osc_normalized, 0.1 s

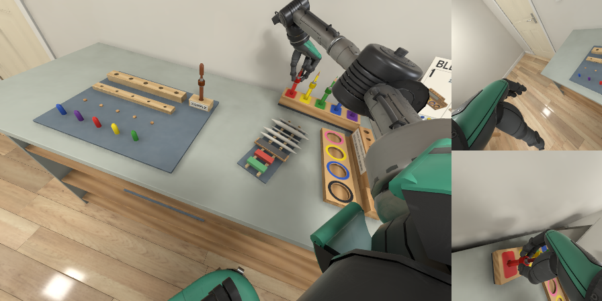R 549 -647 916, -14 2 -99, -19 -98 1, 14, tips 16 33 124, 24 60 126, 7 63 126, -11 42 56, -22 42 51. L 485 287 1289, 0 0 -100, -95 -30 0, 96, tips 15 12 123, 21 -106 124, 4 -106 125, -13 -107 122, -28 -104 102. Base. Head -32 39. Camera 164 -47 1213, 50 -42 -76, -52 -84 11

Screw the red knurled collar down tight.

[0.000, 0.000, 0.000, -0.003, 0.004, 0.136, 0.76, 0.000, -0.019, 0.003, 0.003, 0.013, 0.003, 0.000, 0.019, 0.006, 0.000, 0.000, 0.000, 0.000, 0.000, 0.000, 0.000, 0.000, 0.000, 0.000, 0.000, 0.000, -1.00, 0.000, 0.000, 0.000, 0.000, 0.000, 0.000, 0.000, 0.000, 0.000, 0.000, 0.000, 0.000, 0.000, 0.000, 0.000, 0.000, 0.000, 0.000, 0.000, 0.000]
